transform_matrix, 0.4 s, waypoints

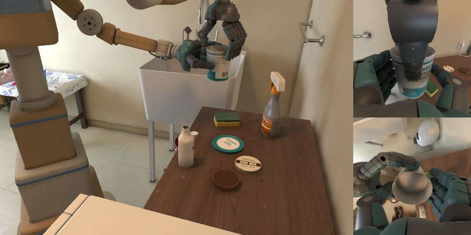R 697 -157 264, 0 0 -100, 50 -86 0, 92, tips 0 -60 180, 43 58 184, 14 58 184, -14 58 184, -43 58 184. L 692 -147 213, 49 -87 -8, -87 -49 0, 98, tips 0 64 180, 43 -60 184, 14 -60 184, -14 -60 184, -43 -60 184. Camera 82 -1032 523, 38 80 -47, 90 -44 -1
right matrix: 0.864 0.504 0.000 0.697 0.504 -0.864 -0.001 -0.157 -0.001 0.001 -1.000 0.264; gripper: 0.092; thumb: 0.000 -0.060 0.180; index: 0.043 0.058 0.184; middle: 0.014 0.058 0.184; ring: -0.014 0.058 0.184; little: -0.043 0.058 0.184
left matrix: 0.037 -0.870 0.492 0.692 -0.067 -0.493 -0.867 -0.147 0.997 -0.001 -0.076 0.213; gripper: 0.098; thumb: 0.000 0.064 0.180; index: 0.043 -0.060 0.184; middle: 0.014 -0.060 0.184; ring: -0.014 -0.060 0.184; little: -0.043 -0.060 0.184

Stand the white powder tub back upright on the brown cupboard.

right matrix: 0.864 0.504 0.001 0.696 0.504 -0.864 -0.002 -0.158 0.000 0.002 -1.000 0.265; gripper: 0.077; thumb: 0.000 -0.036 0.178; index: 0.043 0.047 0.184; middle: 0.014 0.047 0.184; ring: -0.014 0.046 0.184; little: -0.043 0.047 0.184
left matrix: 0.037 -0.870 0.492 0.671 -0.067 -0.493 -0.867 -0.110 0.997 -0.001 -0.077 0.222; gripper: 0.127; thumb: 0.000 0.078 0.180; index: 0.043 -0.075 0.184; middle: 0.014 -0.074 0.184; ring: -0.014 -0.074 0.184; little: -0.043 -0.074 0.184
